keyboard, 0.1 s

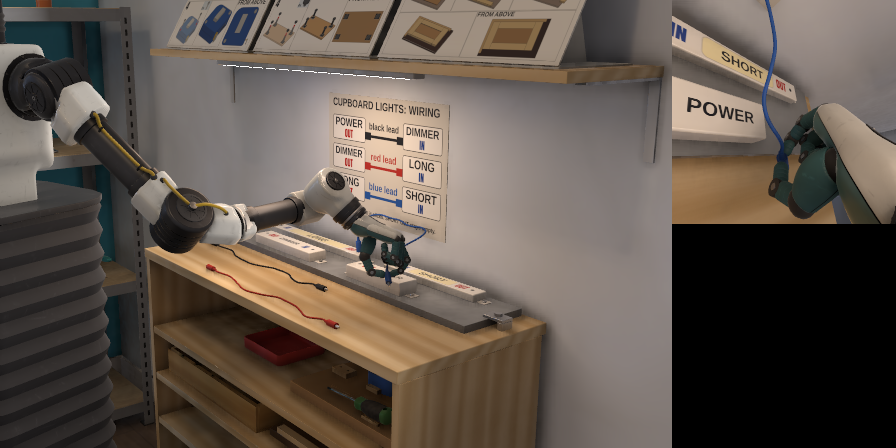R 108 506 1607, 12 96 -26, 99 -11 8, 3, tips 18 33 107, 19 56 109, 7 45 63, -10 44 56, -22 42 51. Base. Camera 568, 0 24 97, 100 0 0

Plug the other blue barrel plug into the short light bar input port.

> r3 w12 i4 e1 x3
